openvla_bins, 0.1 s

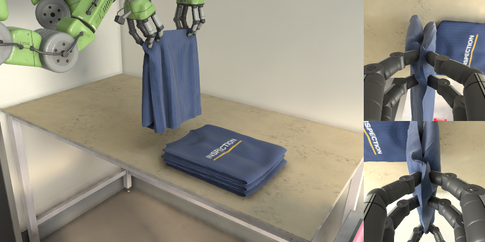R -97 -249 1164, 25 69 68, -80 -25 55, 3, tips 18 -7 147, 18 12 147, -18 9 146, -18 -11 146. L 27 -311 1314, -1 92 39, 80 24 -55, 4, tips 18 7 145, 18 -13 145, -18 -13 146, -18 8 146. Base. Camera 631, 2 -92 -40

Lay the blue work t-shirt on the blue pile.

128 128 128 126 127 130 0 128 128 128 128 128 128 128 128 128 128 128 128 128 128 128 128 128 128 0 128 128 128 128 128 128 128 128 128 128 128 128 128 128 128
